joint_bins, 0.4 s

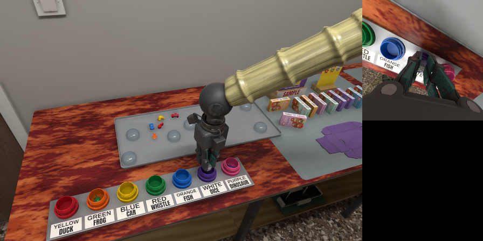R joints 134 27 38 117 -62 -53 54, 647 -112 71, 0 0 -100, 13 -99 0, 16. Torso joints 507. Camera 238 147 647, 70 -29 -66, -35 -94 3

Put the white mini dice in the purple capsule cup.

127 128 127 128 127 128 128 22 127
